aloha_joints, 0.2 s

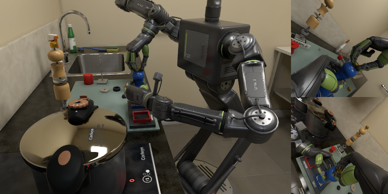R joints 121 19 -96 121 80 -83 96, 390 9 195, 1 -2 -100, 99 12 0, 7, tips 25 36 123, 24 56 124, 4 59 125, -10 43 56, -22 42 51. L joints 44 49 -59 108 141 -34 6, 394 12 126, -52 -85 -8, -85 52 -1, 29, tips 16 -24 124, 21 -68 126, 5 -69 126, -12 -71 122, -27 -68 109. Torso joints 429. Base. Camera 747 791 487, -40 -80 -44, -89 45 0
[0.772, 0.851, -1.035, 1.880, 2.469, -0.600, 0.103, 0.30, 0.016, -0.024, 0.124, 0.021, -0.068, 0.126, 0.005, -0.069, 0.126, -0.012, -0.071, 0.122, -0.027, -0.068, 0.109, 2.118, 0.337, -1.674, 2.108, 1.403, -1.448, 1.680, 0.07, 0.025, 0.036, 0.123, 0.024, 0.056, 0.124, 0.004, 0.059, 0.125, -0.010, 0.043, 0.056, -0.022, 0.042, 0.051, 0.429, 0.000, 0.000, 0.000]

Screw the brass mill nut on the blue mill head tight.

[0.769, 0.856, -1.034, 1.885, 2.471, -0.597, 0.106, 0.14, 0.017, -0.054, 0.114, 0.020, -0.048, 0.119, 0.004, -0.057, 0.122, -0.013, -0.067, 0.121, -0.028, -0.065, 0.109, 2.130, 0.314, -1.678, 2.096, 1.415, -1.488, 1.734, 0.00, 0.023, 0.061, 0.112, 0.021, 0.043, 0.118, 0.005, 0.042, 0.116, -0.010, 0.043, 0.055, -0.021, 0.041, 0.052, 0.429, 0.000, 0.000, 0.001]
